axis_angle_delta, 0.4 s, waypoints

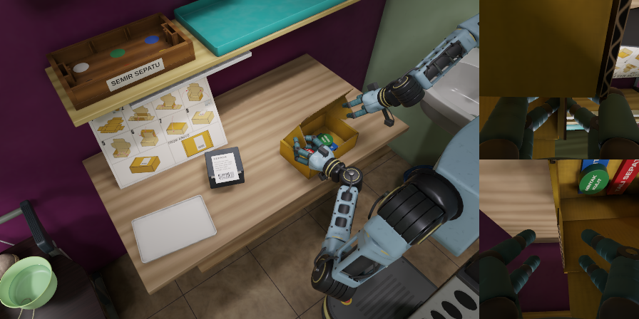R 480 -107 942, 68 0 -74, 2 100 3, 52, tips 19 -35 131, 19 34 131, -19 33 131, -19 -33 132. L 512 107 880, 100 4 -7, -4 100 -2, 0, tips 18 11 129, 19 -2 129, -19 -4 131, -19 9 130. Base. Camera -45 689 1786, 53 -33 -78, -58 -81 -5

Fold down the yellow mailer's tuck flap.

right position: -0.5 -5.8 4.0; rotation: 0.27 0.85 -0.45 27.3; gripper: 6.0; thumb: 0.0 -0.3 0.0; index: 0.0 0.4 0.0; middle: 0.0 0.4 0.0; ring: 0.0 -0.4 0.0
left position: 0.0 0.1 -0.2; rotation: -0.02 0.62 0.78 0.2; thumb: 0.0 -1.6 -0.8; index: 0.0 2.1 -1.4; middle: 0.0 3.2 -2.4; ring: 0.0 -3.1 -2.1
base: 0.0 0.0 0.0
